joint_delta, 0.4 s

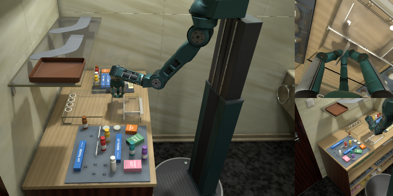R joints 37 26 68 -41 -76 -112, 412 -353 72, -4 -7 -100, 19 98 -8, 0, tips 0 -12 153, 6 3 152, -6 3 150. Torso joints 752. Base. Camera 626 1016 1014, -24 -79 -57, -96 26 4

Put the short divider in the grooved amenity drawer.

R505503489501505499505t500517491i482490486m517490488 B500500500
